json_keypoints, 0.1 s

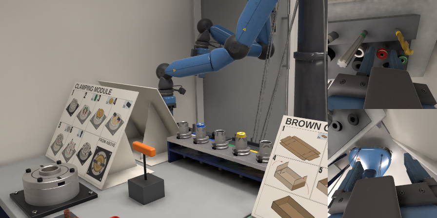R 347 -175 234, 18 3 -98, 20 -98 1, 94. L 509 9 48, 0 0 -100, 37 -93 0, 35. Base. Camera 557 1497 427, -2 -98 -21, -100 3 -5
{"right": {"points": [325.7, -179.0, 351.8, 335.7, -119.6, 233.5, 359.0, -231.2, 234.3]}, "left": {"points": [509.7, 9.0, 168.5, 519.8, -16.2, 48.4, 499.1, 34.8, 48.5]}, "base": [0.0, 0.0, 0.000]}

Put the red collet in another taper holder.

{"right": {"points": [325.7, -178.9, 351.9, 335.7, -119.5, 233.5, 359.0, -231.1, 234.3]}, "left": {"points": [509.8, 9.1, 168.4, 513.3, 0.1, 48.4, 505.8, 18.6, 48.5]}, "base": [0.1, -0.1, 0.000]}
